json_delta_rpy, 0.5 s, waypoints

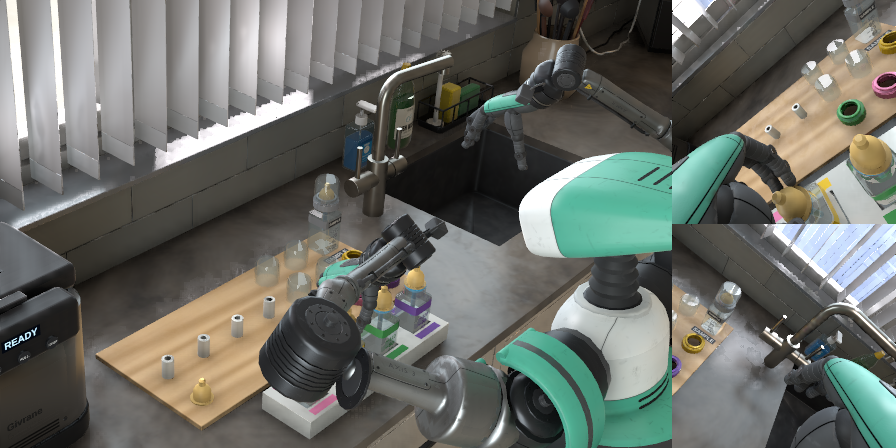R 463 -347 254, 0 0 -100, 100 0 0, 96, tips 15 -12 123, 21 106 124, 4 106 125, -13 107 122, -28 104 102. L 420 100 132, 0 1 -100, -100 -1 0, 29, tips 15 -25 124, 24 -69 125, 6 -68 125, -10 -43 56, -22 -41 51. Base. Camera -423 1208 1131, 53 -67 -51, -76 -65 7

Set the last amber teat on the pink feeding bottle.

{"right": {"position": {"x": 0.0, "y": 0.1, "z": 0.1}}, "left": {"position": {"x": 1.6, "y": 3.6, "z": 23.3}, "grip": 0.42, "thumb": {"thumb_x": -0.1, "thumb_y": 5.6, "thumb_z": 0.0}, "index": {"index_x": 0.0, "index_y": -5.8, "index_z": 0.1}, "middle": {"middle_x": 0.0, "middle_y": -6.6, "middle_z": 0.0}, "ring": {"ring_x": 0.1, "ring_y": 2.8, "ring_z": 9.5}, "little": {"little_x": 0.4, "little_y": 0.9, "little_z": 6.8}}, "base": {"forward": -0.2, "left": 0.0, "turn_left": 0.0}}
